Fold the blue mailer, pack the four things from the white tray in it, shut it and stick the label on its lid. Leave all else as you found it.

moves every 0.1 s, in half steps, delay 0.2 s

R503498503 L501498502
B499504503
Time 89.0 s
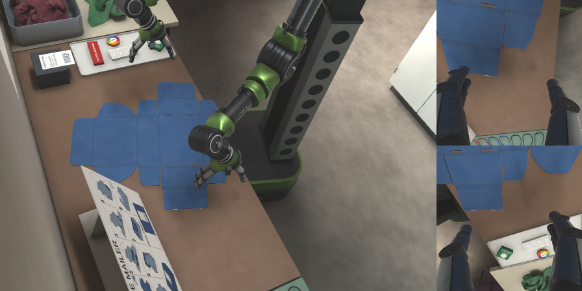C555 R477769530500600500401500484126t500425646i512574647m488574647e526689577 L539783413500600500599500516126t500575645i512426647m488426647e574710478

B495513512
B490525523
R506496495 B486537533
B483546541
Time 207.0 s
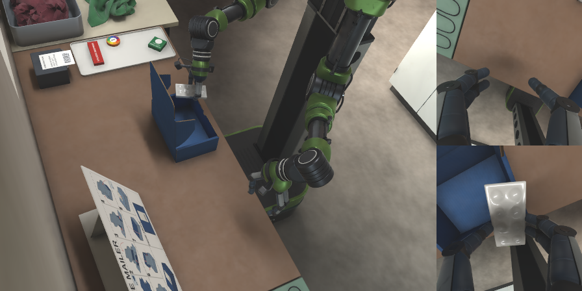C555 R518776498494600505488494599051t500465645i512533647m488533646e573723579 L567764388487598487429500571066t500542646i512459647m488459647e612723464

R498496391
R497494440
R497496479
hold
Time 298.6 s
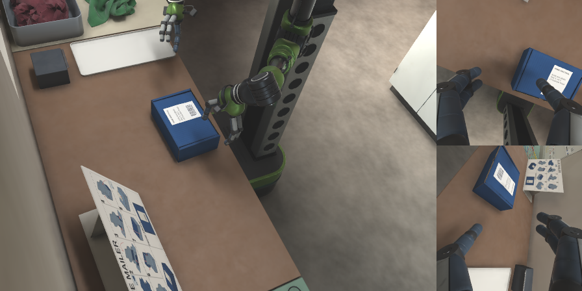C555 R493760539491553415465419453092t500445646i512554647m488554647e567719620 L534756444477596485430495572092t500556645i512446646m488446646e591722517

hold
L473514537512512497500t500492500i500509500m500509500
L443532577523526494500t500488500i500512500m500513500
L412550615535538490500t500488500i500512500
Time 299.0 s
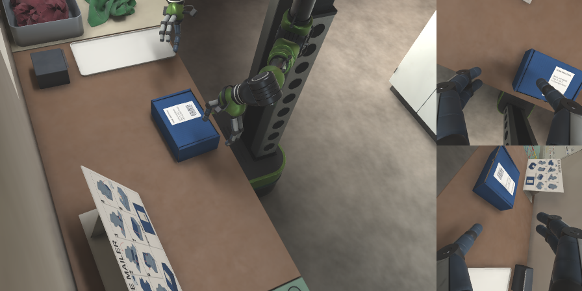C555 R493760540491553415465419453092t500445646i512554647m488554647e567719620 L534756444478596484430496571092t500555646i512446646m488447646e591722517

L398558637542544490500t500494500i500505500m500505500
L395562645540540491500i500503500m500502500
L401560644532534494500t500493499i500506500m500506500
L411554637523520496500t500485498i500511499m500512499
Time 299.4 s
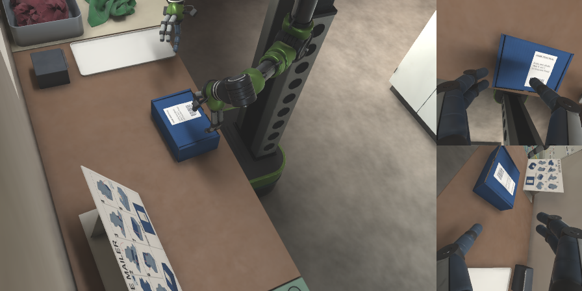C555 R493760540491553415465419453092t500445646i512554647m488554647e567719620 L518765465483598509447483583068t500543646i512458646m488458646e591723511

L423548630t500501500i500500501m500499500
L433542618t500505500i500496500
L444540605t500508501m500494501
L460538576
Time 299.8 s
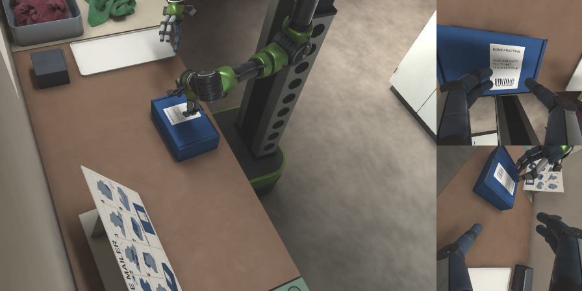C555 R492760540491553415465419453092t500445646i512554647m488554647e567719620 L505774486487597519454477586061t500539645i512461647m488462646e591723509

L474536549m500499500
L487536526
L495532513
L499520507
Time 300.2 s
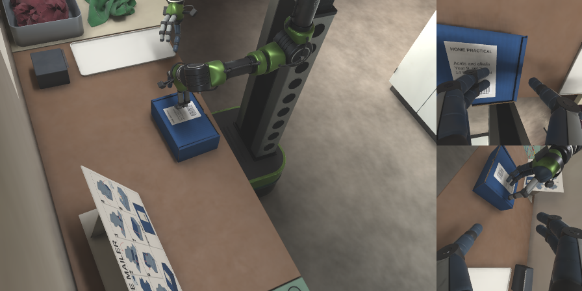C555 R493760540491553415465419453092t500445646i512554647m488554647e567719620 L499779495487597520454476586066t500542645i512459646m488459647e592723508

L497504503
L493492499
L484482494
L471482485i500501501
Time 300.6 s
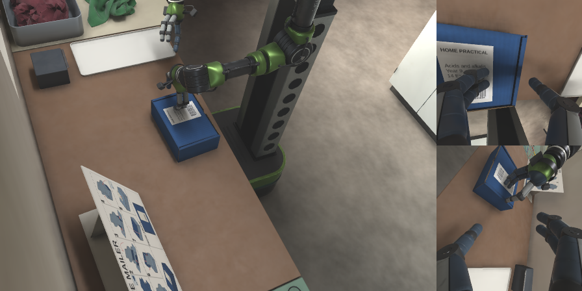C555 R493760540491553415465419453092t500445646i512554647m488554647e567719620 L499782496486597519454476586067t500542646i512458646m488459646e591723508

L462490480
L468508482
L480520489
L492518493
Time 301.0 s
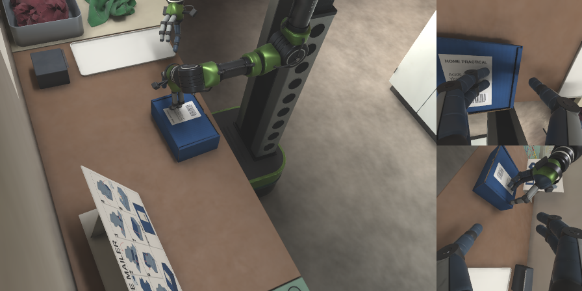C555 R492760540491553415465419453092t500445646i512554647m488554647e567719620 L494780494486597520454476586066t500542646i512459647m488459646e588723506

L500502496
L507476490i500498500
L514448483
L525430469498500501500
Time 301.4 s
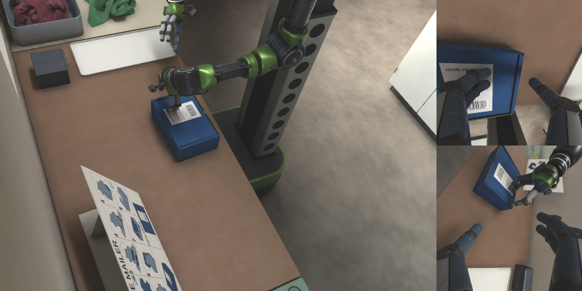C555 R493760540491553415465419453092t500445646i512554647m488554647e567719620 L492781493486597520454476586065t500542646i512461647m488460646e585723505

L543430454495496502500
L568436427488490503500
L592442403482482504500
L613446376476476505500
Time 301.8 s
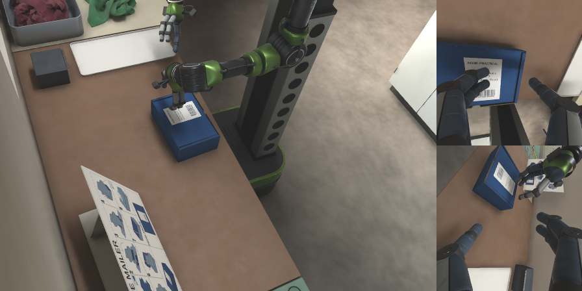C555 R492760539492553415465419453092t500445646i512554647m488554647e567719620 L496771487485597518454477585066t500542646i512459647m488459646e587723506

L627450360472472506500
L633454353469470505500
L632458356469468505500
L615464372471472504500
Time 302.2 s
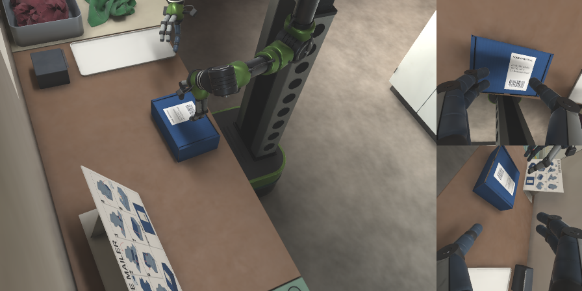C555 R493760540492553415465419453092t500445646i512554647m488554647e567719620 L514763467480598504443485581067t500542646i512459647m488459646e593723512

L597470394477476502500
L563480431483484501500
L534490465
hold
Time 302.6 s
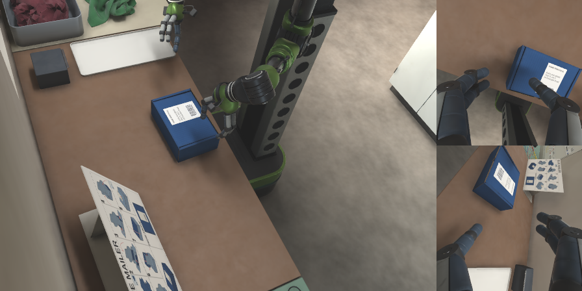C555 R493760540492553415465419453092t500445646i512554647m488554647e567719620 L532757447477596487432494573067t500542646i512459647m488459646e592722517

hold
L502500499499500498500
hold
L485508511505506496500t500492500i500508500m500508500
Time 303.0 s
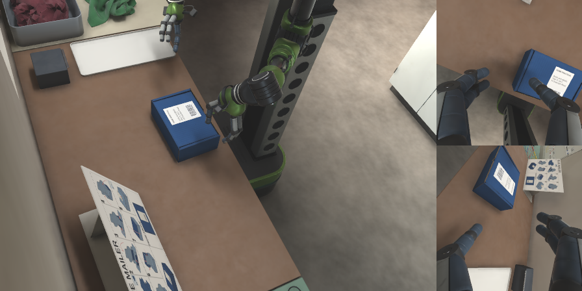C555 R493760540491553415465419453092t500445646i512554647m488554647e567719620 L534756444478596484430496571067t500542646i512459647m488459646e592722518

L458524528512516492500t500497500i500502500m500502500
L426544549521526488500t500488498i500509499m500509499
L402560565528536485500t500495500i500505500m500505500
L394566575530536484500t500495500i500505500m500505500
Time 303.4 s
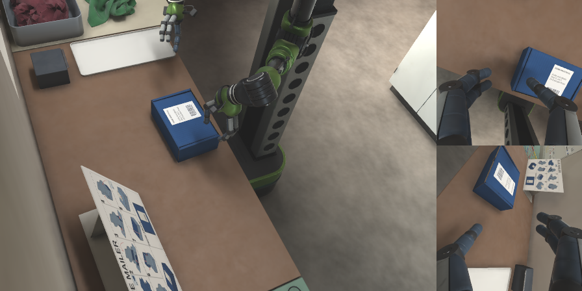C555 R493760540491553415465419453092t500445646i512554647m488554647e567719620 L531758446480597488433495574058t500538646i512462647m488463647e591723516

L396566581528532485500t500498500
L407560586518522487500t500488498i500509499m500508499
L421554591508510488500t500500501i500502500m500501500
L432548593495502489500t500502501
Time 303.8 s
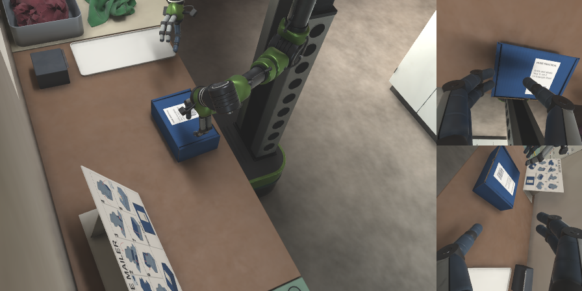C555 R492760539491553416465419453092t500445646i512554647m488554647e567719620 L514769458488599506448489584046t500531645i512468646m488468646e587723506

L442544590486496489500m500498501
L453542576484496490500
L468540554488496492500t500501500
L479540531492498497500
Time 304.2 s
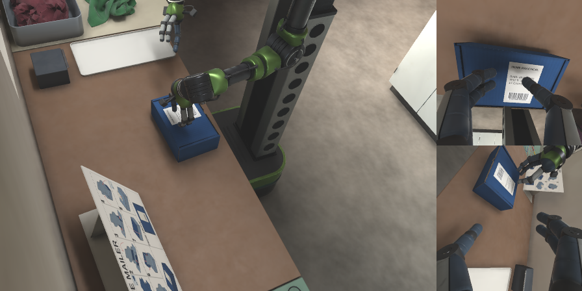C555 R493760540491553415465419453092t500445646i512554647m488554647e567719620 L503777472496600504449495586044t500531646i512470646m488470647e585723504

L490540516
L495530509
L501514506
L508502507
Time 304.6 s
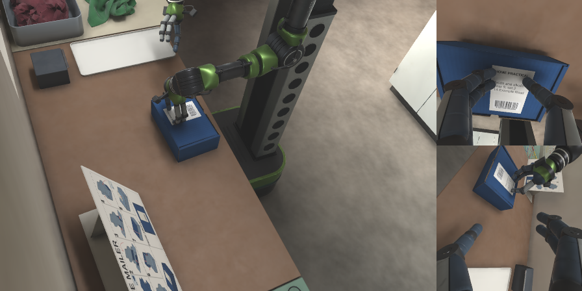C555 R492760540492553415465419453092t500445646i512554647m488554647e567719620 L499784477499600499448500585044t500531645i512470646m488469647e585723505

L516488510
L539482522501510497500t500502501
L567482535500528496500
L584490545499538494500
